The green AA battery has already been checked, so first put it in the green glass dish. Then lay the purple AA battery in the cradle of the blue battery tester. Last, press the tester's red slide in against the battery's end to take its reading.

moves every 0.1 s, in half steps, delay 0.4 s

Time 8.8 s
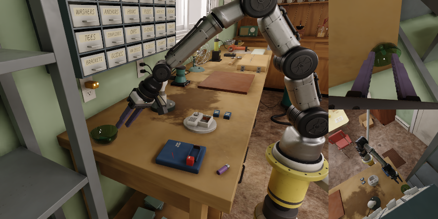C526 R463588403440580507439460432032e558494390

R584496473460532496500
R585498475460532496500
R586500474461532493500
R586500472463532492500
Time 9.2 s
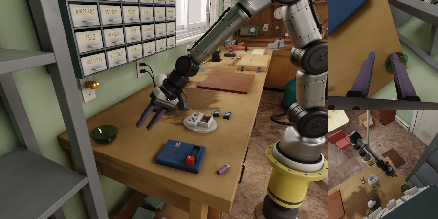C526 R483587397441581497426445462032e574488388

R586500472462530491500
R585502475462530491500
R584502473462532491500
R586504472462532489500
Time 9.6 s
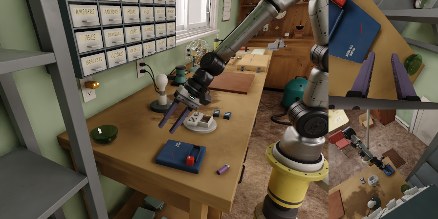C526 R502586391443581488418442499032e589485386

R586504474463530488500
R585504475463530486500e570514470
R584506473463528486500e573524460
R582508474465528485500e564526455
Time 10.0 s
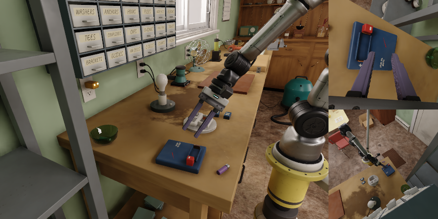C526 R521586385444580478419453534032e604484383

R569516472464530484500e542524459
R552524472465528481500e519522471
R526528478470522483500e496518495
R504530482479518489500e482512515
